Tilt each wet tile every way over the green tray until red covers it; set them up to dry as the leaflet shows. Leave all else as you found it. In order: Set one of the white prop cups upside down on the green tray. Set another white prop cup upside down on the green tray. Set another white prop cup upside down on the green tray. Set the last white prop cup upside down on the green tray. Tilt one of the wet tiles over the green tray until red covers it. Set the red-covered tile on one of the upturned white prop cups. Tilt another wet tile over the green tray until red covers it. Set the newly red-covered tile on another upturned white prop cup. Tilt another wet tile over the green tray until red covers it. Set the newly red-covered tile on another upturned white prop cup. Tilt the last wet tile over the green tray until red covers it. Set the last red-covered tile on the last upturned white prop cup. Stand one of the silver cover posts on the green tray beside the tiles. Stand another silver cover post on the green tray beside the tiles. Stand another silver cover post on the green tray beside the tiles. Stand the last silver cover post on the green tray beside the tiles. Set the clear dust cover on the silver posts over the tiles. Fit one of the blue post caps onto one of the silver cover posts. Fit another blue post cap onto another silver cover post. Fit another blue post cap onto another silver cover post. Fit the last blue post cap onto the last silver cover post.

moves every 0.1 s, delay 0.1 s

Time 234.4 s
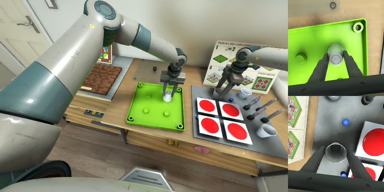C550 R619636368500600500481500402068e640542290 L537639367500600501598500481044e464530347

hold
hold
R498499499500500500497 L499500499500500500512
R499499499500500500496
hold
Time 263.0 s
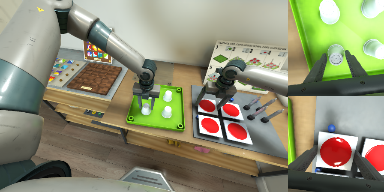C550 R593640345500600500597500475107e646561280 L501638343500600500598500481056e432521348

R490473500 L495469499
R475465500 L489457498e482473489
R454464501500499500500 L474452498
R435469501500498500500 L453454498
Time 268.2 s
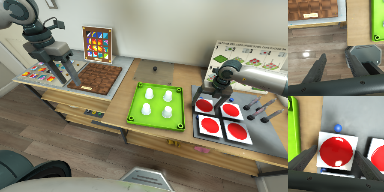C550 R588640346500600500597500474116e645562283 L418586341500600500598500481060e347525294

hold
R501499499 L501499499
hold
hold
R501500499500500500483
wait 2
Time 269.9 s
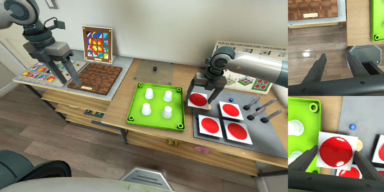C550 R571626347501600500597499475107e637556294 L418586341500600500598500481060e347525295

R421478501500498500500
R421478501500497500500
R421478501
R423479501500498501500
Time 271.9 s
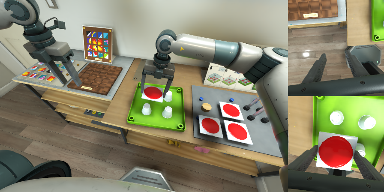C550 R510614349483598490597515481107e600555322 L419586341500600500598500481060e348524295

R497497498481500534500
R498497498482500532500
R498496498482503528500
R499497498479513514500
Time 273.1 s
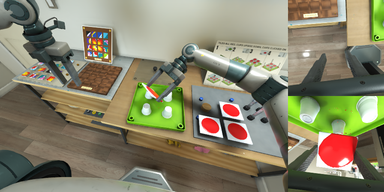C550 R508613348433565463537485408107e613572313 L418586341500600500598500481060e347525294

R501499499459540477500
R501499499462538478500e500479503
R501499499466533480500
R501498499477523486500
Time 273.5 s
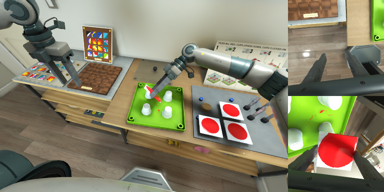C550 R508613348433564463483438423107e614565313 L418586341500600500598500481060e347525294

hold
hold
hold
hold
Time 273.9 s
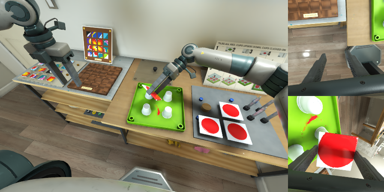C550 R508613348433565463461428443107e614561314 L418587341500600500598500481060e347525294

hold
hold
R501499498497502499500
R501499498487512493500
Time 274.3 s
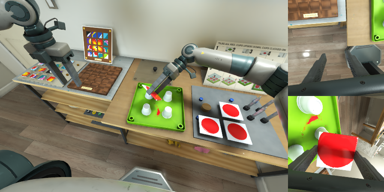C550 R508613348433565463462428443107e614561314 L418587341500600500598500481060e347525294

R501499499475524486500
R501498499465534480500e496478504
R501498499459540476500
R501499499456543474500
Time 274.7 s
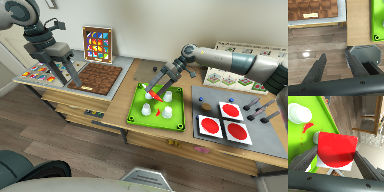C550 R508613348433564462442424473107e614557314 L418587341500600500598500481060e347525294

R501499499456544474500
R501499499458542475500
R501498499463537478500e492474503
R501498499475525485500
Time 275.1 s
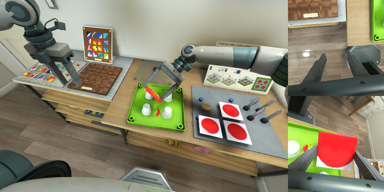C550 R508613348433565463426449544107e612548315 L418587341500600500598500481060e347525294

R501498499487512493500
hold
hold
R501499499500500500500
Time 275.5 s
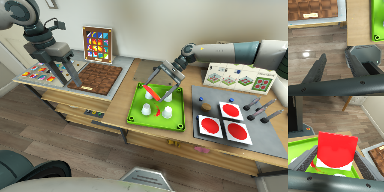C550 R508613348433565463433471569107e611543316 L418586341500600500598500481060e347525294

hold
hold
hold
hold
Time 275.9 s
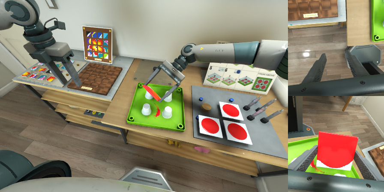C550 R508613348433565463433471569107e611543316 L418586341500600500598500481060e347525294

hold
hold
hold
hold
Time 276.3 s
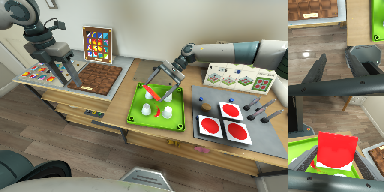C550 R508613348433565463433471569107e611543316 L418586341500600500598500481060e347525294

hold
R501499498
hold
R502499498
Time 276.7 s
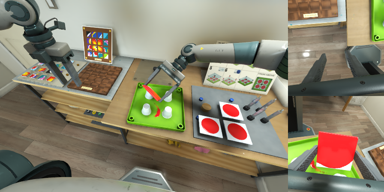C550 R508613348433565463433471569107e611543316 L418586341500600500598500481060e347525294

hold
hold
hold
hold
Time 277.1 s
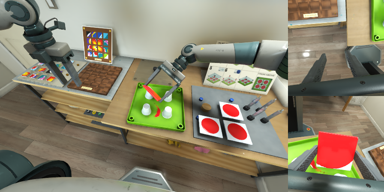C550 R509613348433565463433471569107e611543316 L418586341500600500598500481060e347525294

R500499499498502499500
R500499499489511494500
R500499499478522488500
R501499498468531482500
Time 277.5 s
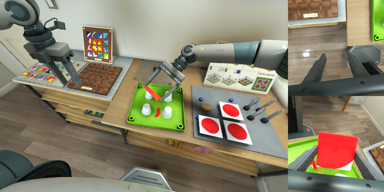C550 R509613348433565463436475572107e611542316 L418586341500600500598500481060e347525294

R501498498463536478500e485474504
R501498499460538477500
R501498499460539476500
R501499499462537478500
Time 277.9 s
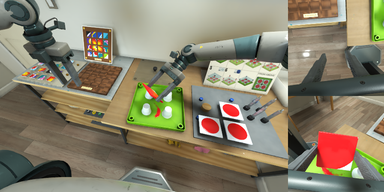C550 R509613348433564463470522593107e607534316 L418586341500600500598500481060e347525294

R501499499467533480500e489486502
R501499499478522487500
hold
R501499499496503498500
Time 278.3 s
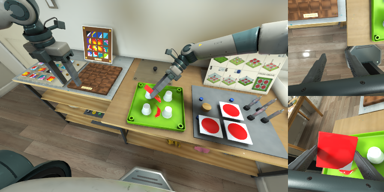C550 R509613348433565463515560579107e603527317 L418586341500600500598500481060e347525294

hold
hold
hold
hold
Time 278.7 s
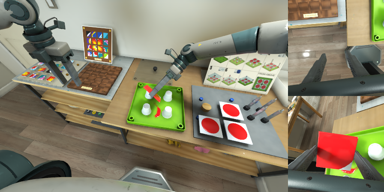C550 R509613348434565462518562576107e603527317 L418586341500600500598500481060e347525294

hold
hold
R501498499500501501500
hold
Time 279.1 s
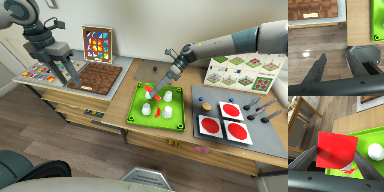C550 R509613348434565462518562576107e603527317 L418586341500600500598500481060e347525294

hold
R501499499500500500500
hold
hold
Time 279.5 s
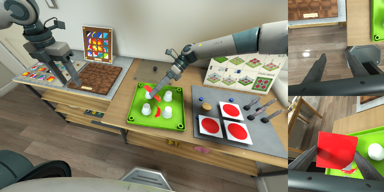C550 R509612348433564463518563576107e603527317 L418586341500600500598500481060e347525294

hold
hold
hold
hold
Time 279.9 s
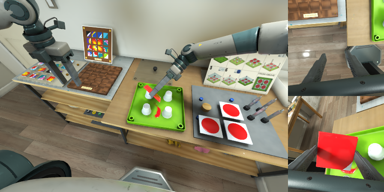C550 R509613348433564463518563576107e603527317 L418586341500600500598500481060e347525294

hold
hold
hold
hold
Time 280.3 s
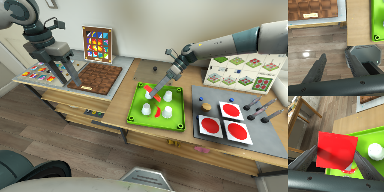C550 R509613348433564463518563576107e603527317 L418586341500600500598500481060e347525294

hold
hold
hold
hold
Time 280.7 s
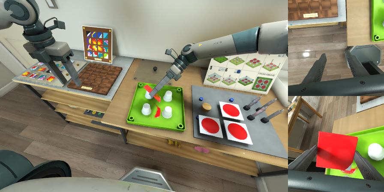C550 R509613348433564463518563576107e603527317 L418586341500600500598500481060e347525294

hold
hold
hold
hold
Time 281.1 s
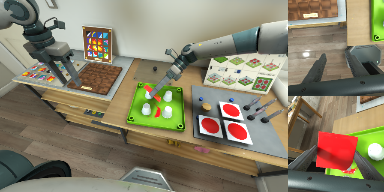C550 R509613348433564463518563576107e603527317 L418586341500600500598500481060e347525294

hold
hold
hold
hold
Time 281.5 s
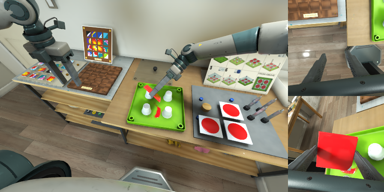C550 R509613348433564463518563576107e603527317 L418586341500600500598500481060e347525294

hold
hold
hold
hold
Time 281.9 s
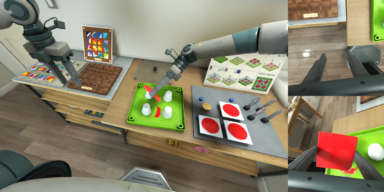C550 R509613348433564463518563576107e603527317 L418586341500600500598500481060e347525294

hold
hold
hold
hold
